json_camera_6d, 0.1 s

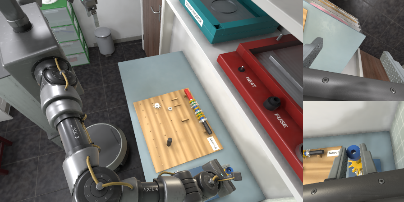R 304 273 651, 73 4 68, 42 76 -49, 24. L -325 -453 923, -1 55 83, -54 -71 46, 110. Base. Camera 1017, 1 -55 -83
{"right": {"position": [0.304, 0.273, 0.651], "rotation": [0.539, -0.647, -0.539, 0.419, 0.761, -0.495], "gripper": 0.024}, "left": {"position": [-0.325, -0.453, 0.923], "rotation": [-0.843, 0.444, -0.303, -0.538, -0.707, 0.460], "gripper": 0.110}, "base": [0.000, 0.000, 0.000]}

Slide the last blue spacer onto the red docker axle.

{"right": {"position": [0.303, 0.275, 0.655], "rotation": [0.540, -0.649, -0.537, 0.421, 0.760, -0.495], "gripper": 0.000}, "left": {"position": [-0.325, -0.453, 0.923], "rotation": [-0.843, 0.444, -0.303, -0.538, -0.706, 0.460], "gripper": 0.110}, "base": [0.000, 0.000, 0.000]}
